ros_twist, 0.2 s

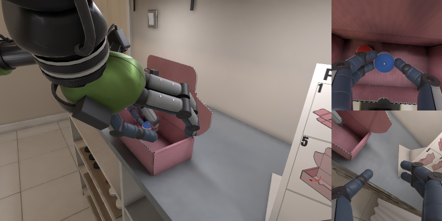R 427 -200 173, 75 -5 -66, 44 -71 55, 50, tips 0 -34 145, 12 33 147, -12 33 146. L 525 -3 59, 45 0 -90, -1 -100 0, 31, tips 0 21 145, 12 -25 146, -12 -28 146. Base. Camera 277 -385 313, 56 71 -42, 80 -60 5

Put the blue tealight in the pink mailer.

right_twist: {linear: {x: 0.000, y: 0.000, z: 0.000}, angular: {x: 0.00, y: 0.00, z: 0.00}}
right_gripper: {position: 0.050}
right_thumb: {thumb_x: 0.000, thumb_y: 0.000, thumb_z: 0.000}
right_index: {index_x: 0.000, index_y: 0.000, index_z: 0.000}
right_middle: {middle_x: 0.000, middle_y: 0.000, middle_z: 0.000}
left_twist: {linear: {x: 0.022, y: -0.003, z: -0.081}, angular: {x: 0.01, y: -0.01, z: 0.00}}
left_gripper: {position: 0.016}
left_thumb: {thumb_x: 0.000, thumb_y: 0.000, thumb_z: 0.000}
left_index: {index_x: 0.000, index_y: 0.000, index_z: 0.000}
left_middle: {middle_x: 0.000, middle_y: 0.000, middle_z: 0.000}
cmd_vel: {linear: {x: 0.000, y: 0.000}, angular: {z: 0.00}}
